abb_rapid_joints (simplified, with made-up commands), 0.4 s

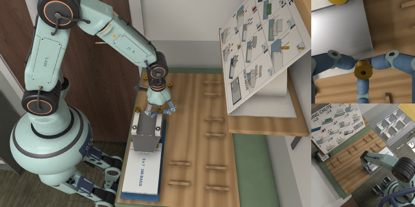R joints -12 15 121 -2 36 -32, 378 86 99, 0 0 -100, 70 72 0, 27, tips 0 -21 133, 19 11 133, -18 10 133. Torso joints 271. Base. Camera 482 -574 932, -12 64 -76, 99 11 -6
MoveAbsJ [-12.2,14.7,121.1,-2.5,36.3,-31.8], v10, fine, tool0;
g_MoveTo 26.6;
Set_thumb [0.0,-21.3,132.8];
Set_index [18.7,10.8,132.7];
Set_middle [-18.2,10.3,132.7];
Set_torso [270.7];
Set_base [0.0,0.0,0.0];

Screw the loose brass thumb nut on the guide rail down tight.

MoveAbsJ [-12.3,14.7,121.2,-2.8,36.0,-83.3], v10, fine, tool0;
g_MoveTo 26.7;
Set_thumb [0.0,-20.8,132.8];
Set_index [18.1,10.4,132.5];
Set_middle [-18.3,9.7,132.6];
